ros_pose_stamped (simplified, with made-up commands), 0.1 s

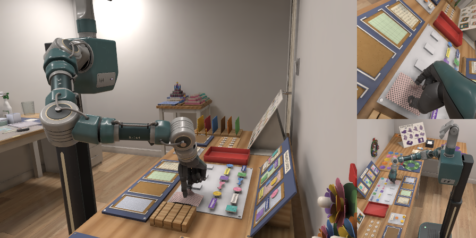R 522 -212 25, -1 -17 -98, 5 98 -17, 12, tips 15 27 124, 16 65 126, 6 43 74, -10 40 66, -21 39 60. Base. Camera 740 -919 420, -31 93 -21, 95 31 -4
pose: {position: {x: 0.5221, y: -0.2125, z: 0.0251}, orientation: {x: -0.024, y: -0.996, z: 0.088, w: 0.003}}
gripper: {position: 0.0124}
thumb: {thumb_x: 0.0152, thumb_y: 0.0267, thumb_z: 0.1242}
index: {index_x: 0.0155, index_y: 0.0646, index_z: 0.1256}
middle: {middle_x: 0.0064, middle_y: 0.0434, middle_z: 0.0741}
ring: {ring_x: -0.0099, ring_y: 0.0402, ring_z: 0.0662}
little: {little_x: -0.0214, little_y: 0.0388, little_z: 0.0596}
base: {forward: 0.0000, left: 0.0000, turn_left: 0.000}

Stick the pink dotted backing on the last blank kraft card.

pose: {position: {x: 0.5224, y: -0.2087, z: 0.0242}, orientation: {x: -0.024, y: -0.996, z: 0.088, w: 0.003}}
gripper: {position: 0.0060}
thumb: {thumb_x: 0.0151, thumb_y: 0.0300, thumb_z: 0.1243}
index: {index_x: 0.0155, index_y: 0.0591, index_z: 0.1256}
middle: {middle_x: 0.0064, middle_y: 0.0435, middle_z: 0.0746}
ring: {ring_x: -0.0100, ring_y: 0.0404, ring_z: 0.0660}
little: {little_x: -0.0205, little_y: 0.0389, little_z: 0.0597}
